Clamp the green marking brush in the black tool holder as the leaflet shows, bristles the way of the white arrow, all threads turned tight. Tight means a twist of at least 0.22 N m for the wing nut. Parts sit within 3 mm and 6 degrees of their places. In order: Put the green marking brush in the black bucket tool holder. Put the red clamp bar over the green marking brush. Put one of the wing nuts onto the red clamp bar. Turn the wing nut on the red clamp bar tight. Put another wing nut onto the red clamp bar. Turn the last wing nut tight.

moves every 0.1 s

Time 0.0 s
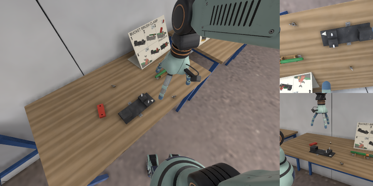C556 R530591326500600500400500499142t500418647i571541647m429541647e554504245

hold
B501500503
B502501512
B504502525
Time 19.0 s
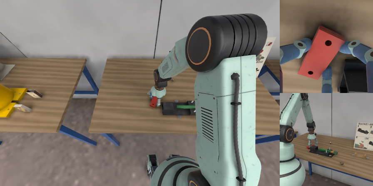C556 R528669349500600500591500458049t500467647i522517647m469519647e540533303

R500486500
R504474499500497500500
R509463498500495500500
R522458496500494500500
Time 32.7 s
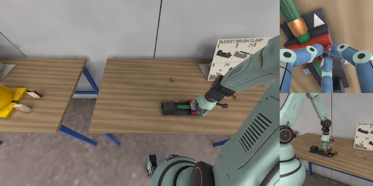C556 R588655324499600502419501442011t500486646i510506646m489509646e568518283

R499501500500553500500
R498501500500555500500t499510496i491497496m511488492
R498501501500557500500
R499501501500552500500
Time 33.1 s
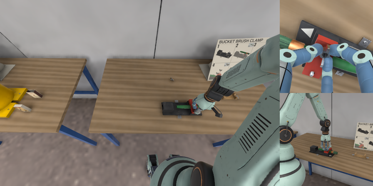C556 R587655324501600502402501520011t500485647i510506646m489508646e567518283

R499501500500532500500
R500501500500513500500
R500501500
hold
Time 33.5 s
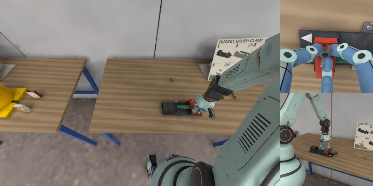C556 R587655324502600502412501547011t500485647i510506646m489508646e567518283

R499501500499500500500t499508496i493498497m509491494
R499500501498500501500t500503499i498499499m503497498
R498498502498500502500t500499500i501501500m499501500
R495495504t500497500i503502500m497502500
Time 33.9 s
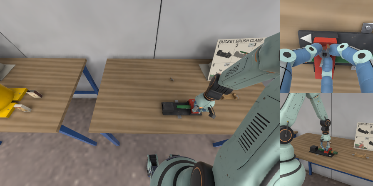C556 R587655325501600500412500547013t500483648i511506647m488508646e567518284

R493491507t500496499i504503500m496503500
R495493505t500487498i515509500m486508500
Rt500487497i515509500m487507500
R499500501t500490498
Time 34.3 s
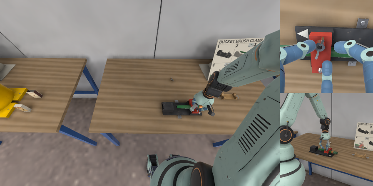C556 R585653326500600500412500547039t500469646i522513646m478514646e566517283

Rt500498500
R498500499t500502501i502501500m498500500
R491500493
R483500489
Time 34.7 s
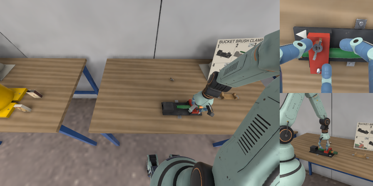C556 R583653325500600500412500547048t500468647i527516646m473516646e565517282

R479499498
R479500510
R489501520t500503499
R501500525t500504499
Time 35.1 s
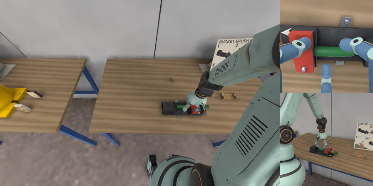C556 R576653328500600500412501547049t500465647i527516646m473516646e562517283

R513500520t500505499
R522500512
R524500498
R519501485t500498500
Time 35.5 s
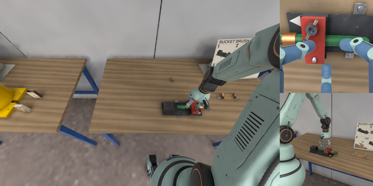C556 R583653333500600500412500547044t500473645i527516646m473516646e565519285

R508501478t500496501
R497500475t500494501
R485500482t500494501
R476500491t500496501
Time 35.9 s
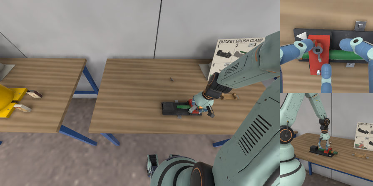C556 R583653324500600500412500547048t500467646i527516646m473516646e565516282

R476501505
R482501516
R495500523t500503500
R507500524t500505499
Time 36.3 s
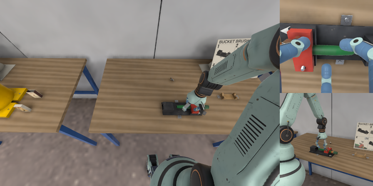C556 R576653329500600500412501547051t500463647i527516646m473516646e562517284

R518500517t500506499
R524501506
R522500492
R515500481
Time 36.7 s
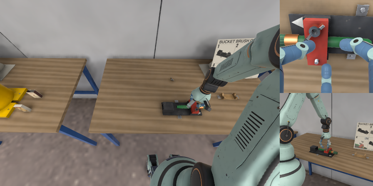C556 R584653332500600500412500547045t500472646i527516646m473516646e566519285

R502500476t500496501
R490500477t500495501
R480501486t500495501
R475500498
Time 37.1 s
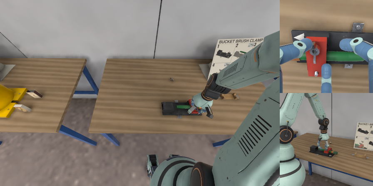C556 R581653324500600500412500547049t500466647i527516646m473516646e564516282

R479500512
R488501521
R501501524t500504499
R513500522t500505499
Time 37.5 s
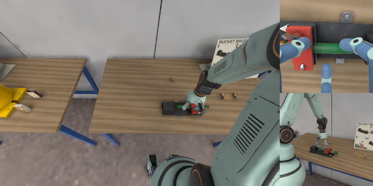C556 R576653330500600499412501547050t500465647i527516646m473516646e562518285

R522500511t500505499
R525500498
R519500485
R509500477t500497501
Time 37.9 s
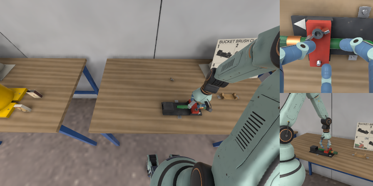C556 R585653331500600500412500547044t500473645i527516646m473516646e566519285

R496500476t500495501
R484501481t500494502
R477501493
R476500505
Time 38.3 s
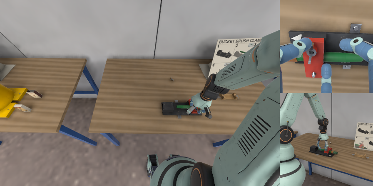C556 R580654324500600500412500547050t500465648i527516646m473516646e564516282

R483500516
R494500523t500503499
R507500523t500505499
R518500518
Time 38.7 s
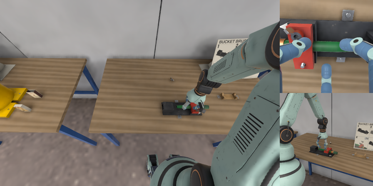C556 R577654331500600499412501547049t500466647i527516646m473516646e563518286

R524501506t500504499
R523501492
R514500481t500498500
R503500475t500495501
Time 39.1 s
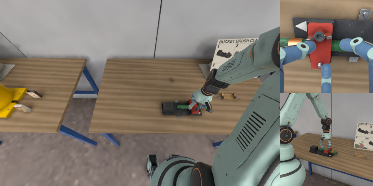C556 R585654329500600500412500547044t500473645i527516646m473516646e566518285

R490500478t500494501
R480500486t500495501
R476500499
R478500511
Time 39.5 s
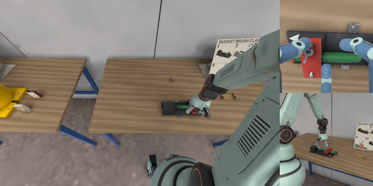C556 R579654324500600500412500547050t500464647i527516646m473516646e563516282

R488501521
R500501525t500504499
R513500521t500505499
R522500512t500505499
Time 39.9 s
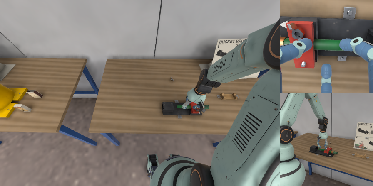C556 R578654332500600499412500547047t500468646i527516646m473516646e563519286

R524500498
R520501486t500499501
R508501479t500496501
R498501478t500495502
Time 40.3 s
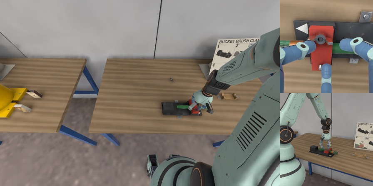C556 R585654328500600500412500547045t500472645i527516646m473516646e566518285

R501503485500503500500t500494502
R509506493500505500500
R509505498499504500500
Rt500500499
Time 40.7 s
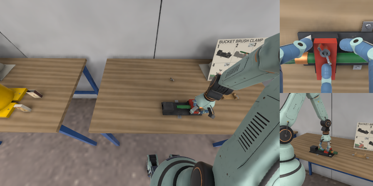C556 R588656324500600500414500551048t500467647i527516646m473516646e568518284

Rt500501499
hold
Rt500506500i495497500m504497500
R500500501t500512500i490494500m509494500
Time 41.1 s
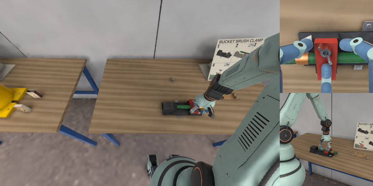C556 R588656325500600500414500552046t500469646i527515646m474515646e568518284

Rt500512500i490494500m509494500
Rm507496500
Rt500508497i490494496m510495496
Rt500518491i477487486m523487487
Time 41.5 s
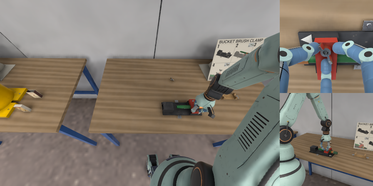C556 R588656325500600500414500551021t500481646i516509646m484509646e568519285

Rt500521488i475485482m526486482
Rt500519489i479487485m522489485
Ri479487484m520492486
R500501499t500512493i480488485m519493487
Rt500510494i482489487m517494489
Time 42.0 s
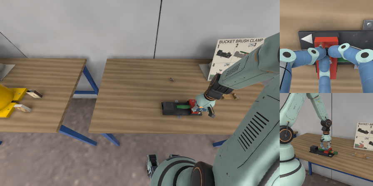C556 R588656325500600500414500551005t500491642i510506643m491502642e568519285

Rt500509495i483490488m516495490
Rt500508495i484490489m515495491
Rt500508496i485491490m514496492
Rt500507496m513496492
hold
R500501499500502500500t500506497i487492491m512497493
R500501499500512500500i487492492
R499501499500523500500t500505497m511497494
R499501499500533500500i487493492
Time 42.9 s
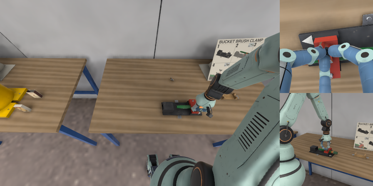C556 R588656325500600500425500566005t500490642i511506643m491502642e568519284

R499501498500538500500i488493493m509498495
R499501498500542500500t500505498i488494493
R498501498500541500500
R498501498500537500500
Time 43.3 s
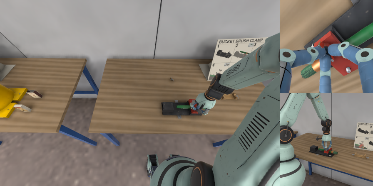C556 R588656325500600500474500596005t500490643i512504644m492502642e568518284

R497502498500532500500
R496502499499529500500t500504498i487496494m505498497
R495502499499527500500t500503498i488497494m501500499
R495502499500521501500t500502498i488498495
